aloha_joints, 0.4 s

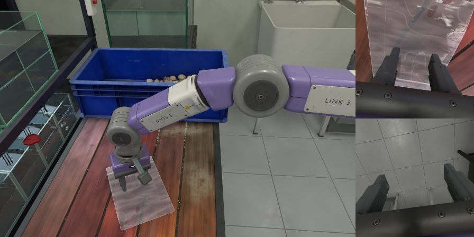R joints -45 47 -16 96 -7 49 37, 424 71 980, 0 0 -100, 0 100 0, 94. L joints 83 59 -10 41 15 57 -67, 85 781 812, 9 5 -99, -44 90 0, 50. Torso joints 251. Camera -376 604 1415, 78 8 -62, 8 -100 -2
[1.456, 1.035, -0.167, 0.724, 0.254, 0.995, -1.166, 0.53, -0.777, 0.827, -0.284, 1.669, -0.114, 0.860, 0.645, 1.00, 0.251]

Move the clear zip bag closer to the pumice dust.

[1.457, 1.051, -0.166, 0.711, 0.254, 0.990, -1.165, 0.53, -0.777, 0.827, -0.284, 1.669, -0.114, 0.860, 0.645, 1.00, 0.251]
